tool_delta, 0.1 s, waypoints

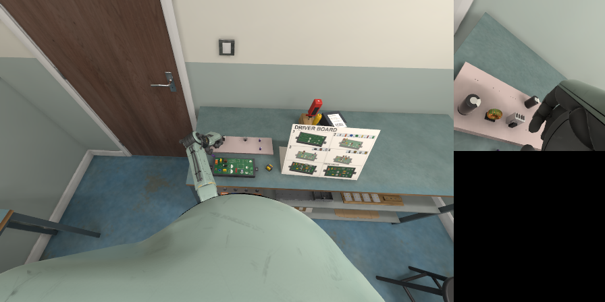R -74 868 570, 18 98 -6, 44 -2 90, 10, tips 22 35 129, 24 77 130, 8 52 90, -13 49 80. Base. Camera 936, 0 84 54, 100 0 0

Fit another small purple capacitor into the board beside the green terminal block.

R503489516509500546501t500499499i500499500m499500500r500501500 B500500500
